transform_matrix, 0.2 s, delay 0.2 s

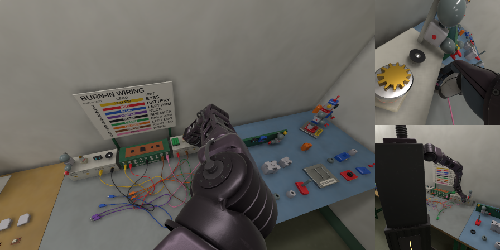R 256 -552 53, 9 -2 -100, -81 -59 -6, 5, tips 11 33 103, 20 50 106, 4 51 105, -8 36 47, -18 35 43. Base. Head -60 46. Camera 86 -71 793, 35 -60 -72, -87 -50 0
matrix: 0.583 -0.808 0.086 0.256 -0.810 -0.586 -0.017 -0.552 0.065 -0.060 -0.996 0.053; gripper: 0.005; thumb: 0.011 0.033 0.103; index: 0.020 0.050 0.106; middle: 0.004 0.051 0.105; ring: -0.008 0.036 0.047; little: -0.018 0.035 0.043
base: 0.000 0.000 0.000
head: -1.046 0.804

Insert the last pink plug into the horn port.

matrix: 0.588 -0.803 0.094 0.262 -0.806 -0.592 -0.018 -0.557 0.070 -0.065 -0.995 0.052; gripper: 0.000; thumb: 0.018 0.068 0.080; index: 0.016 0.027 0.094; middle: 0.004 0.031 0.093; little: -0.018 0.036 0.043
head: -1.044 0.805
